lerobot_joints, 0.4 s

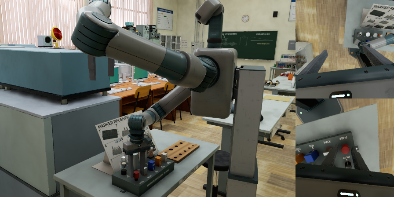R joints 47 -4 -88 99 -133 101 134, 361 160 91, 0 0 -100, 59 81 0, 48. L joints 120 57 -88 119 119 -106 67, 454 300 580, 0 0 -100, 0 -100 0, 128. Torso joints 865. Base. Camera -97 1180 709, 36 -91 -21, -93 -37 2
{"right_j1.pos": 46.7, "right_j2.pos": -3.9, "right_j3.pos": -87.6, "right_j4.pos": 99.3, "right_j5.pos": -132.6, "right_j6.pos": 100.6, "right_j7.pos": 134.1, "right_grip.pos": 38, "left_j1.pos": 120.4, "left_j2.pos": 56.6, "left_j3.pos": -87.5, "left_j4.pos": 118.8, "left_j5.pos": 118.8, "left_j6.pos": -105.7, "left_j7.pos": 66.5, "left_grip.pos": 100, "t1.pos": 865.1, "forward.pos": 0.0, "left.pos": 0.0, "turn_left.pos": 0.0}

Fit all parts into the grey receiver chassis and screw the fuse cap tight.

{"right_j1.pos": 55.1, "right_j2.pos": -5.1, "right_j3.pos": -88.1, "right_j4.pos": 104.8, "right_j5.pos": -123.2, "right_j6.pos": 102.6, "right_j7.pos": 141.6, "right_grip.pos": 38, "left_j1.pos": 120.4, "left_j2.pos": 56.7, "left_j3.pos": -87.5, "left_j4.pos": 118.9, "left_j5.pos": 118.7, "left_j6.pos": -105.7, "left_j7.pos": 66.5, "left_grip.pos": 100, "t1.pos": 865.5, "forward.pos": 0.2, "left.pos": 0.1, "turn_left.pos": 0.0}
